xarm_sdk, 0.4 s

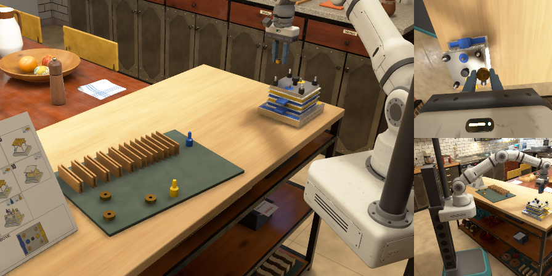R 752 -56 192, -6 -1 -100, 89 44 -6, 29. Base. Camera -692 854 775, 80 -36 -48, -38 -92 5
arm.set_servo_cartesian([752.5, -55.6, 192.3, -176.8, -0.8, 116.4])
arm.set_gripper_position(223)
base.move(0.0, 0.0, 0.0)

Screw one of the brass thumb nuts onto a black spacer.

arm.set_servo_cartesian([776.4, -119.9, 168.9, -179.6, -0.3, 121.7])
arm.set_gripper_position(2)
